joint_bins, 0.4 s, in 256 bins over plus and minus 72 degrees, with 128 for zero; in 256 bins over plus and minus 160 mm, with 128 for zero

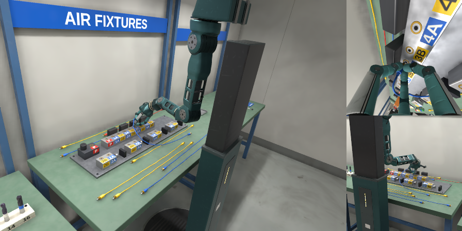R joints 21 -5 93 42 -37 162, 478 -30 82, 38 39 -84, -91 32 -26, 5, tips 0 -13 151, 5 3 149, -12 7 151. Torso joints 832. Base. Camera -395 875 730, 50 -76 -41, -80 -59 12

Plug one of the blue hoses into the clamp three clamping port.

128 128 128 128 128 128 0 128 129 128 126 127 127 130 127 127 128 128 128 128
